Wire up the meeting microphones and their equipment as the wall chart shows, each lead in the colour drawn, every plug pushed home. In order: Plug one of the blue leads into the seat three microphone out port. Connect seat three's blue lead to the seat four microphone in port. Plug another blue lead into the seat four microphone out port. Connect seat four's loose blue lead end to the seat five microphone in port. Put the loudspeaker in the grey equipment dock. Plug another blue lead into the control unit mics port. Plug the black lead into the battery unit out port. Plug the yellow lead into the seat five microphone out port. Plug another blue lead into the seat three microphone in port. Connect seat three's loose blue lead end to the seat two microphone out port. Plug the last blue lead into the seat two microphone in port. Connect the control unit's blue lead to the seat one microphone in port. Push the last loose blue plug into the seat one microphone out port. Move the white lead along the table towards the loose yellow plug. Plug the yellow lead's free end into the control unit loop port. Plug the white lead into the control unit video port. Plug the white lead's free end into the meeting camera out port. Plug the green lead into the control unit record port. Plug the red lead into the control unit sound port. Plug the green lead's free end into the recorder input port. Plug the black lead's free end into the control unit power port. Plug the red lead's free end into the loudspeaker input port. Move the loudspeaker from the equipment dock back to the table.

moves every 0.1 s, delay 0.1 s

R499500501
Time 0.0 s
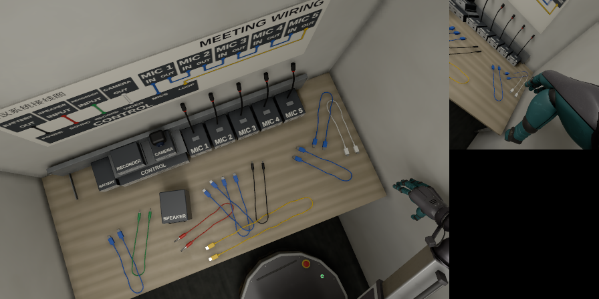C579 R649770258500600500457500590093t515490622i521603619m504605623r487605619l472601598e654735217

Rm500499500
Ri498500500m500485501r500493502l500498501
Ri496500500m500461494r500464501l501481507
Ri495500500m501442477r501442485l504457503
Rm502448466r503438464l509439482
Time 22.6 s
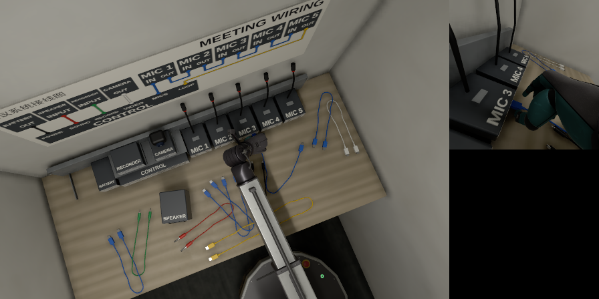C579 R529836325493594532595497530015t514525622i515575623m506537582r491531577l482531568e519794275

Rt501500500i500497500l500501502
Ri500497500m500500502
Ri500497500l500500501
Rl500500501
Rm500500502
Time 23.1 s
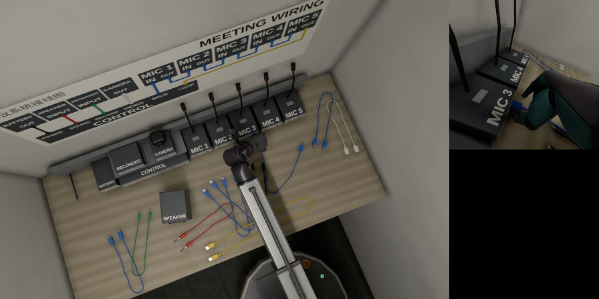C579 R529836325493594532595497530013t515525622i515571623m506536585r491532578l482532570e519794275

R503499500
R512497497500501500500
R523495493500503500500m500500501
R533494489500508501500
R540495487500513502500
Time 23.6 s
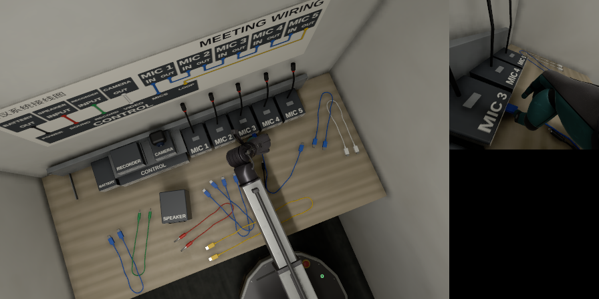C579 R536834323494594532596497527013t515525622i515570623m506536587r491532578l482532570e526793273

R545497486500517502500
R544499486500518501500
R546502486500518501500
R545504486500518501500
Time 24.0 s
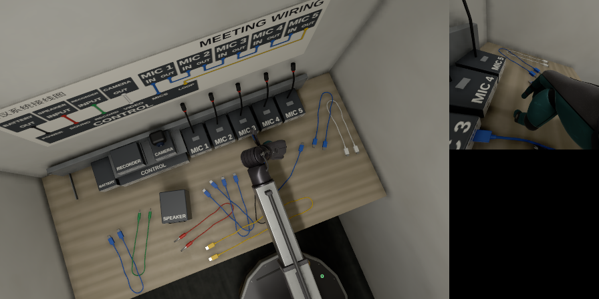C579 R554833317499594534600500504013t515525622i515570623m506536587r491532578l482532570e538792273

R543508486500518501500
R539510487500516501500
R533511490500514501500
R528510492500512501500
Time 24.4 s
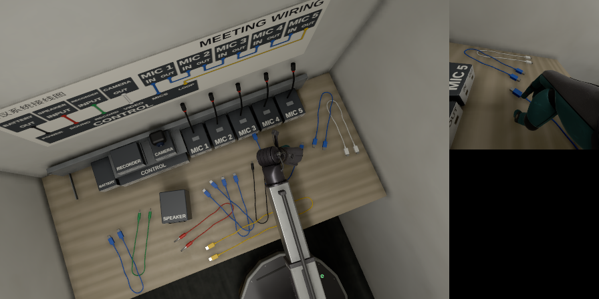C579 R572836312505594534598502480013t515525622i515570623m506536587r491532578l482532570e550794274

R521508494500509500500
R514505496500506500500
R507503498500503500500
hold
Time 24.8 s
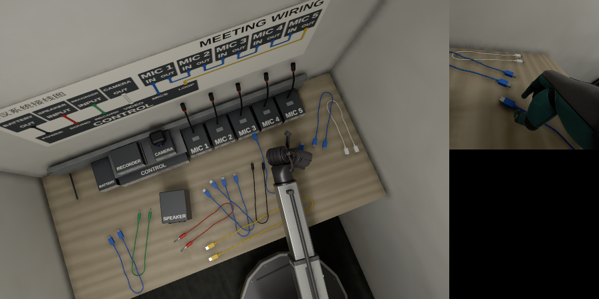C579 R579839309508594533595503469013t515525622i515570623m506536587r491532578l482532570e555796274

hold
hold
R500501502
R501502503
R502502504
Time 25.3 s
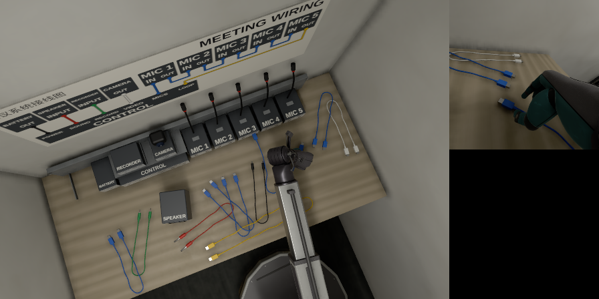C579 R580840310508594533595503468013t515525622i515570623m506536587r491532578l482532570e555797275

R502502505
R502503505
R502503505
R502503505
